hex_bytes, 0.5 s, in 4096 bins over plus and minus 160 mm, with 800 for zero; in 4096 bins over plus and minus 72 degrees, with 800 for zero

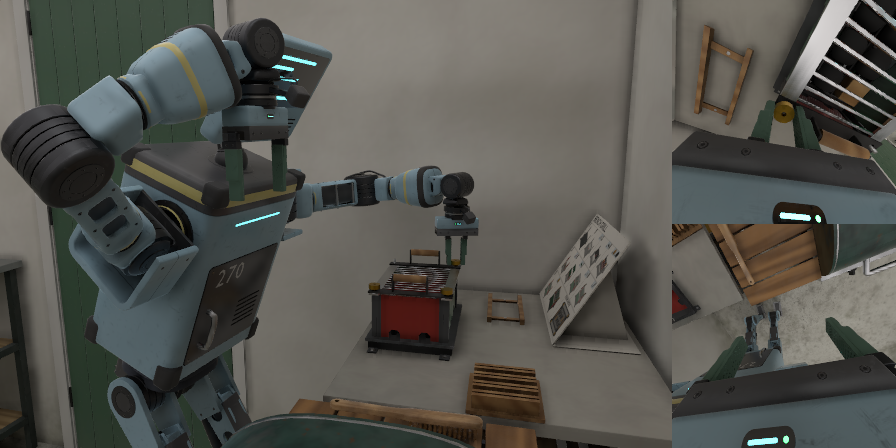R -118 90 823, 0 100 0, -41 0 -91, 110. L 325 370 1458, 0 100 0, -100 0 5, 27. Base. Camera 532, 0 18 98, 100 2 0

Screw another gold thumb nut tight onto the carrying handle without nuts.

8008008008008008000008067FF8027FE804E33FFF800800800
